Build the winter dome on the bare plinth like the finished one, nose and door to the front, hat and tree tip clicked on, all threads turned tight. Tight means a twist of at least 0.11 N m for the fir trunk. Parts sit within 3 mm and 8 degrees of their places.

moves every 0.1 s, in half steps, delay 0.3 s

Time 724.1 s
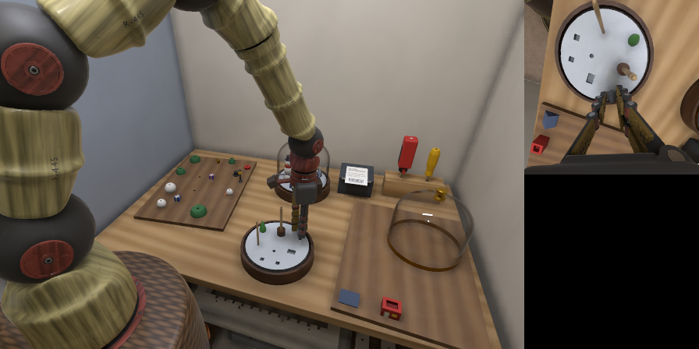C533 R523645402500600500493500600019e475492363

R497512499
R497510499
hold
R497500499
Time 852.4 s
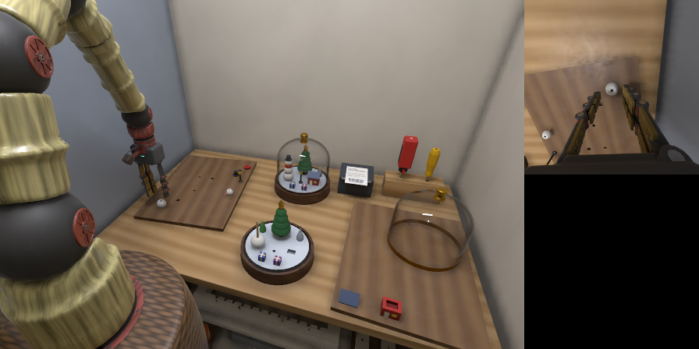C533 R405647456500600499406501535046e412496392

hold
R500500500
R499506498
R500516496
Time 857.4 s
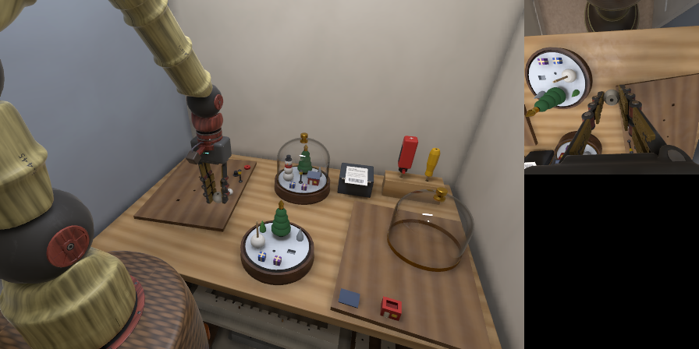C533 R467622414500600501406499535029e438473354

R575488448
R549506467
R524520485499500498500
R506518495
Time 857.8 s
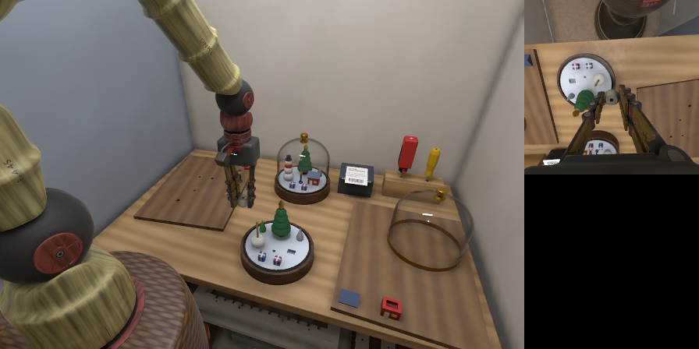C533 R487617401499600500406499535029e444471346

R499506498
hold
hold
hold
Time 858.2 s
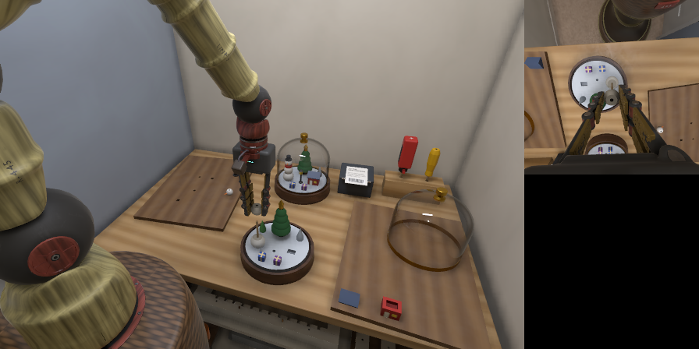C533 R493620398499600500406500535029e447472348

hold
hold
R497498499
hold
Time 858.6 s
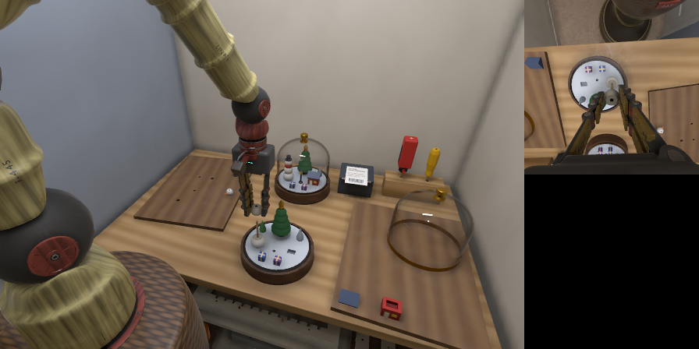C533 R492621398500600500406500535029e447472348

R497498499
hold
hold
hold
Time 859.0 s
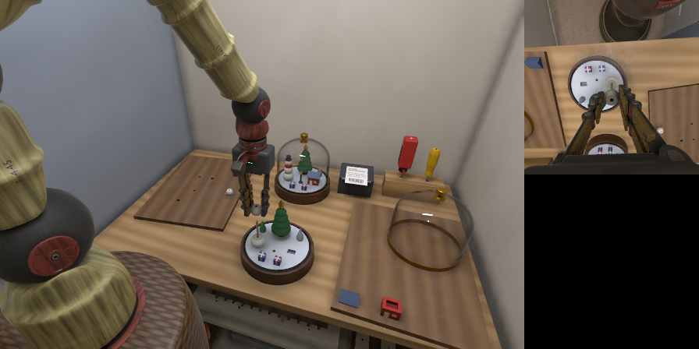C533 R492621398500600500406500535029e447473348

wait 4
R498510496
R498524495
R496528495
R497522497
R499520498
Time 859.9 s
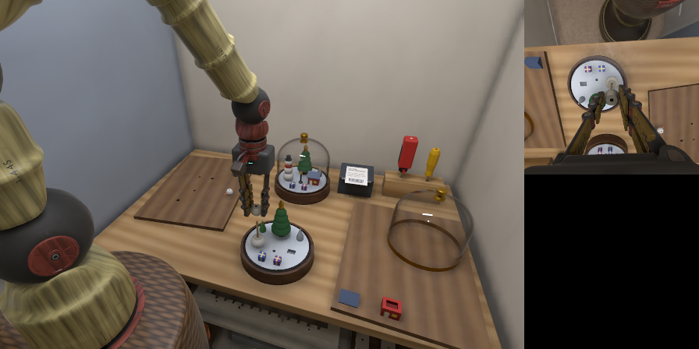C533 R492623398500600500406500535029e448474349

R498520496
R498528496
R497538497
R497546497
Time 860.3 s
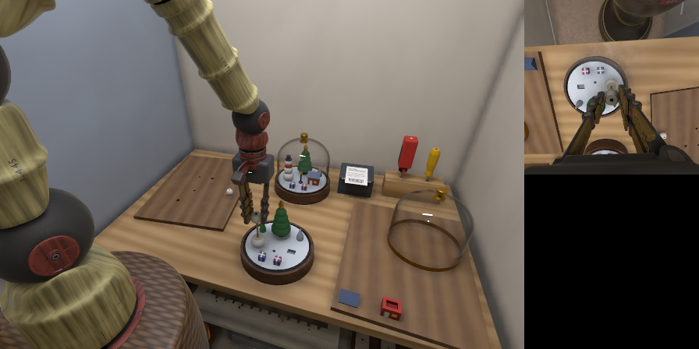C533 R492628397500600500406500535029e450475351

R497548497
R497538497
R497524497
R497510497
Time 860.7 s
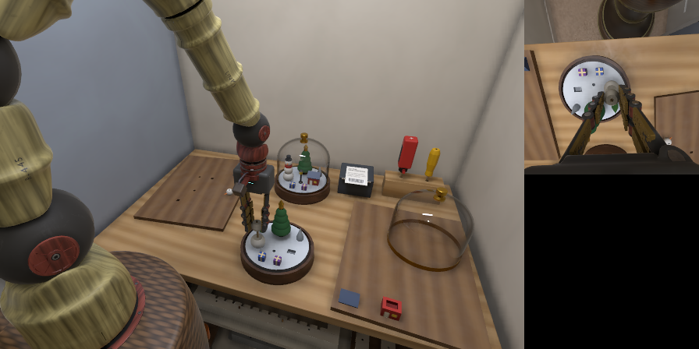C533 R492637397500600500406500535029e455481357

hold
hold
R497498497500500500511
hold
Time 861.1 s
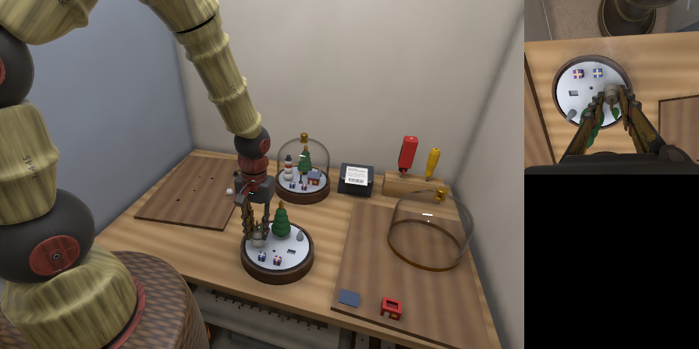C533 R492642397500600500406500535029e457483359

hold
hold
hold
hold
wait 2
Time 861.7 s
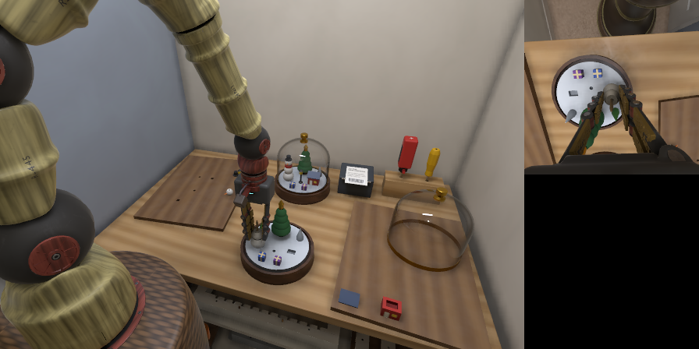C533 R492642397500600500406500535034e457483359

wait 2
R499480498
R500460500
R499434503
R496418511
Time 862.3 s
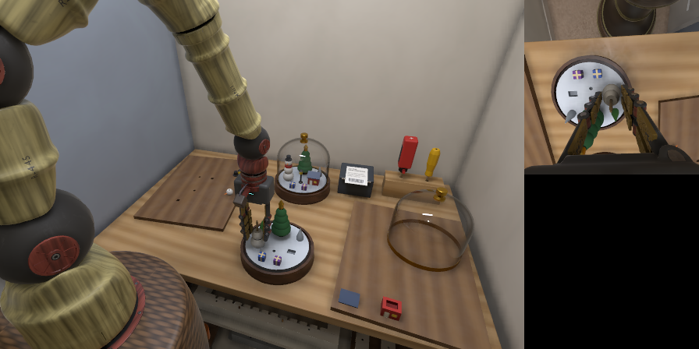C533 R492642397500600500406500535040e457483359

R495416542
R491432572
R491458596
R490482608
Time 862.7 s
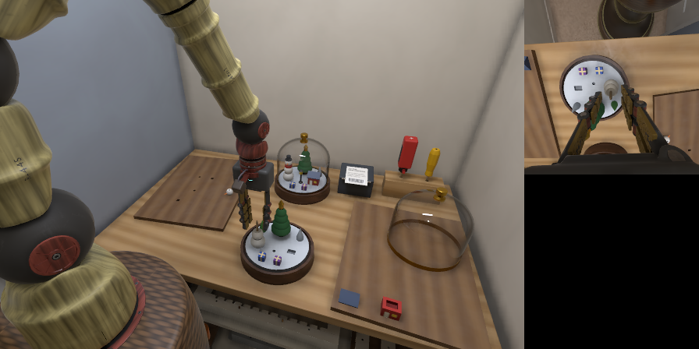C533 R491628399500600500406500535040e449475352

R488498609
R487506607
R488510604
R488512604
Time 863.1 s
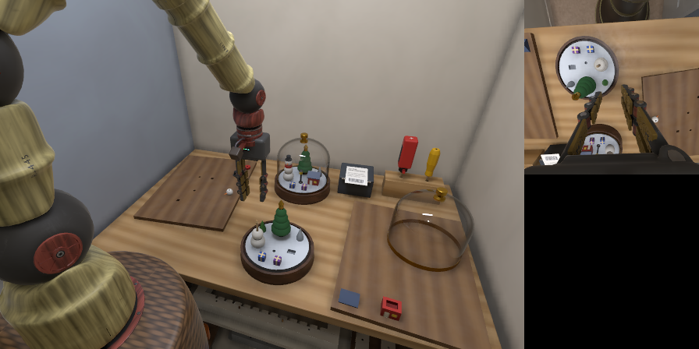C533 R490621417500600500406500535040e448476359

R487516607
R487516607
R489516606
R489516606
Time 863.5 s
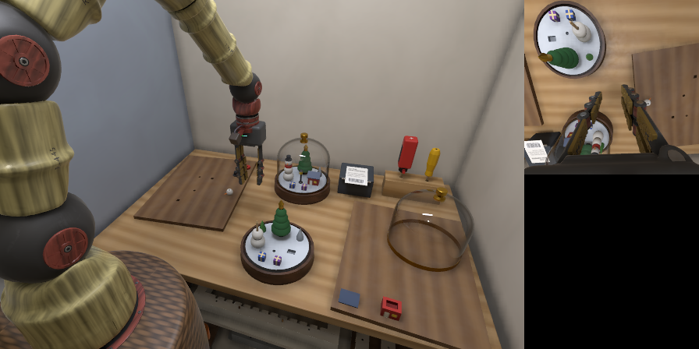C533 R487623443500600499406500535040e451485377

R489516606
R489516606
R489516606
R489516606
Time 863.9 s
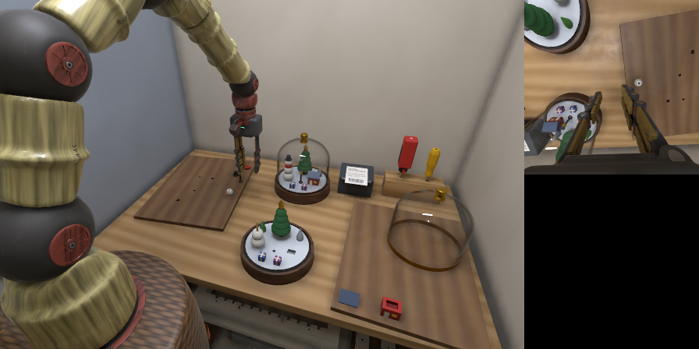C533 R485627464500600499406500535040e451493388

R490520603
R490526603
R490536599
R491546592
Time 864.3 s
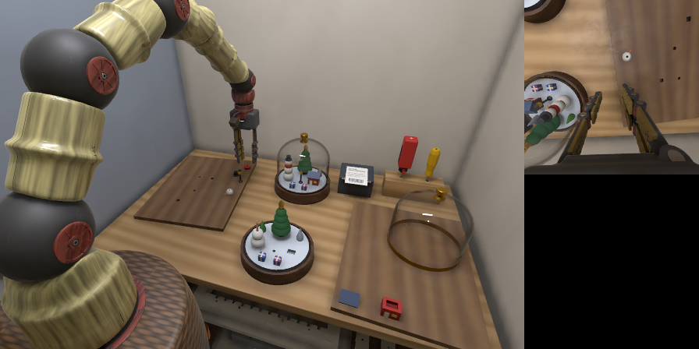C533 R482631487500600499406500535040e452507403

R493562571
R496570550
R500562524
R501542506
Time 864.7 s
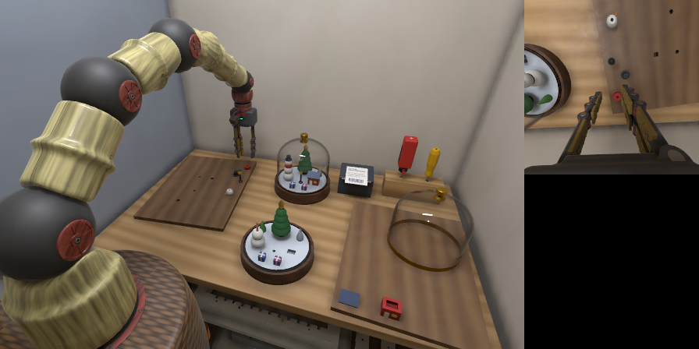C533 R480638509500600499406500535040e451527417

R501518497
hold
hold
hold
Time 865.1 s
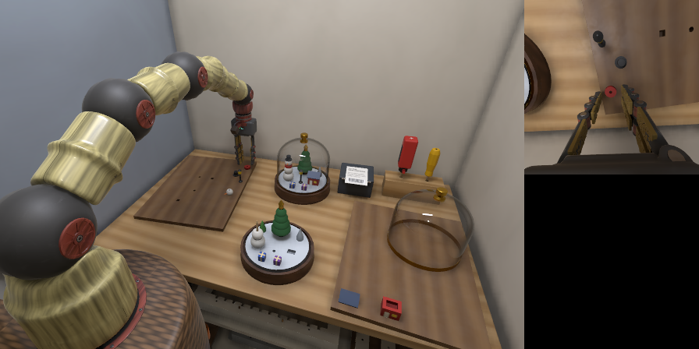C533 R479652517500600499406500535040e452543423

hold
R502498495
R504496494
hold
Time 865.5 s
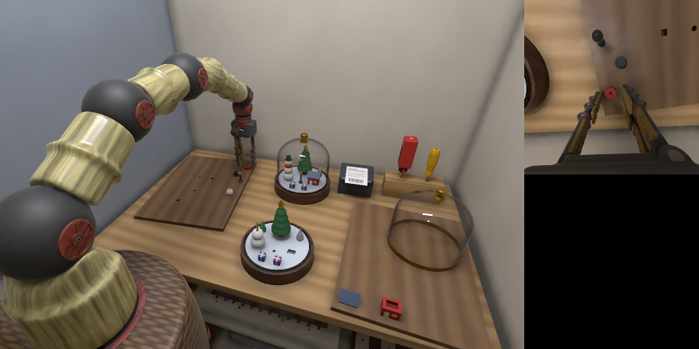C533 R479653516500600500406500535040e452543423

hold
hold
R502508495
R502518495
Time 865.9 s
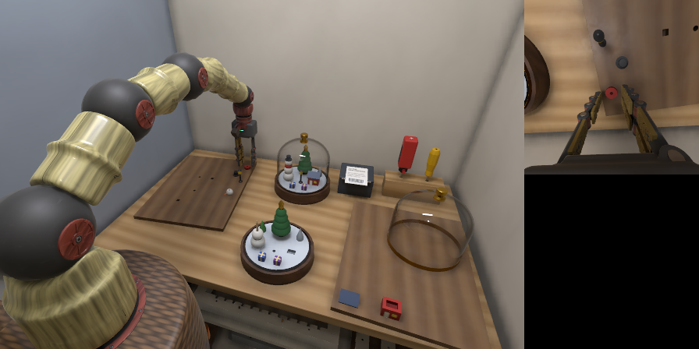C533 R480653516500600500406500535040e452542422

R502522495
R503516497
R502508495
R500504496500500500483
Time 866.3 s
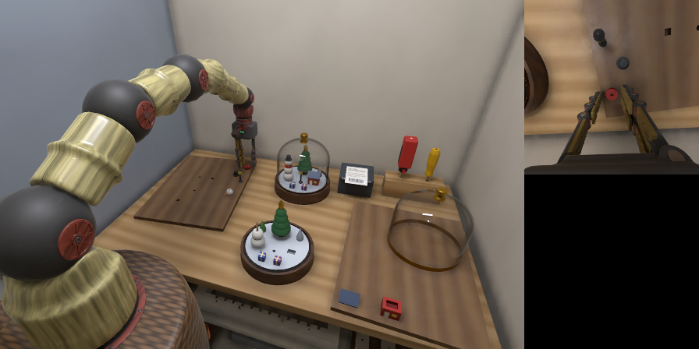C533 R480656516500600500406500535040e452545423

hold
hold
hold
hold
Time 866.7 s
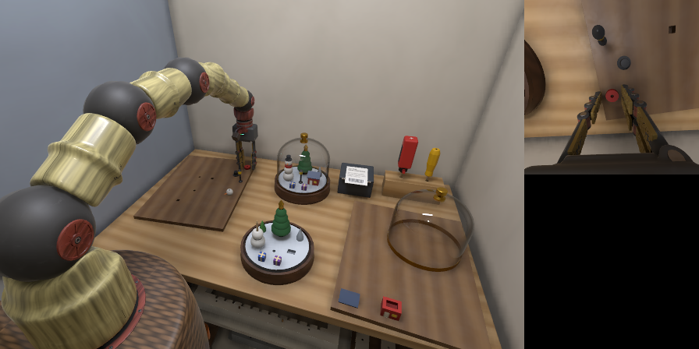C533 R480657516500600500406500535040e452545423

hold
hold
hold
R503504492
hold
